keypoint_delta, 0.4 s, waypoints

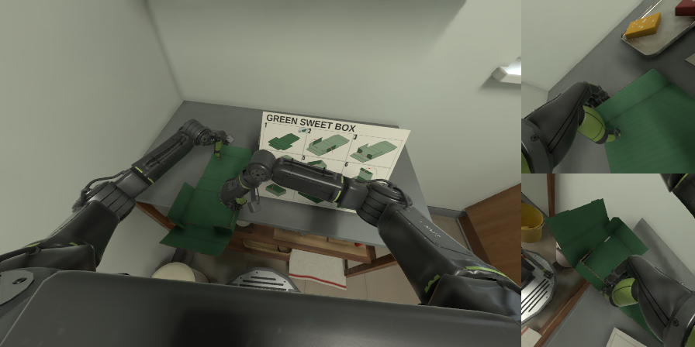R -80 575 260, 11 99 -4, -99 11 1, 0, tips 17 40 123, 20 52 125, 4 49 124, -12 46 121, -28 49 109. L -165 589 529, 0 100 0, -20 0 -98, 59, tips 15 -10 124, 21 -84 125, 4 -85 125, -13 -85 122, -28 -87 110. Base. Head 5 55. Camera 1434, 0 82 57, 100 0 0

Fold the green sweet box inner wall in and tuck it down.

R495498476510496536511497537t503534481i500480490m500493497r501496497l500500500 L511453508490489469494507477t500503500i500498500m500498500r500498500l500497499 B500500500
